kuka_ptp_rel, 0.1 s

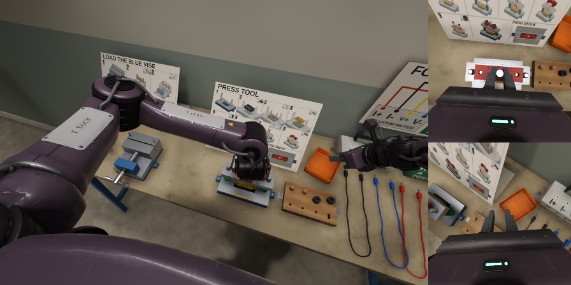R joints 90 55 -115 86 -32 6 -97, 615 -253 1044, 41 35 -84, 65 -76 0, 23. L joints 77 19 -103 99 -67 -46 -15, 499 17 1017, 52 -1 -85, -1 -100 0, 15. Torso joints 914. Base. Camera 129 22 1617, 57 20 -80, 32 -95 0

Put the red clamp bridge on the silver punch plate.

R: GRIP(22.0)
L: PTP_REL {A1 -0.22, A2 0.02, A3 -0.31, A4 -0.20, A5 0.62, A6 -0.17, A7 -0.38}
L: GRIP(0.0)
